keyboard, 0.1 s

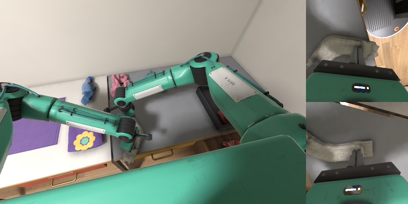R -141 690 377, 0 100 0, -58 0 81, 4. L -104 689 221, 0 100 1, -31 1 -95, 2. Base. Head -12 54. Camera 1512, 0 81 59, 100 0 0

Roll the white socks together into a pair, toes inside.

L> e1
